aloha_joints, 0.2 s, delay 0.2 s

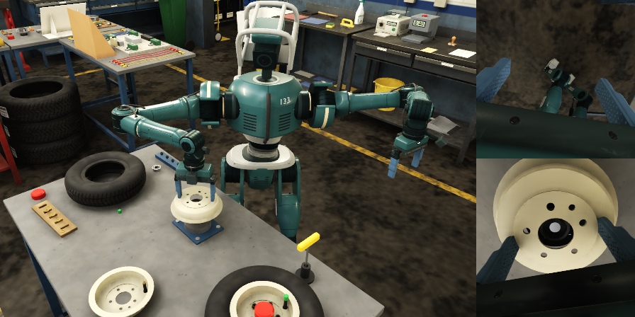R joints 95 65 -92 123 -87 91 -112, 372 -254 137, 0 0 -100, 17 99 0, 103. L joints 144 80 -127 106 -77 104 -124, 374 428 245, 0 0 -100, 52 -85 0, 110. Torso joints 411. Base. Camera 1402 -141 922, -85 2 -53, 2 100 1
[2.516, 1.392, -2.212, 1.847, -1.347, 1.812, -2.162, 1.00, 1.658, 1.127, -1.604, 2.154, -1.510, 1.588, -1.947, 0.94, 0.411, 0.000, 0.000, 0.000]

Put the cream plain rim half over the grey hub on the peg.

[2.516, 1.393, -2.212, 1.847, -1.348, 1.813, -2.163, 1.00, 1.644, 1.128, -1.610, 2.158, -1.527, 1.578, -1.947, 0.85, 0.412, 0.000, 0.000, 0.000]
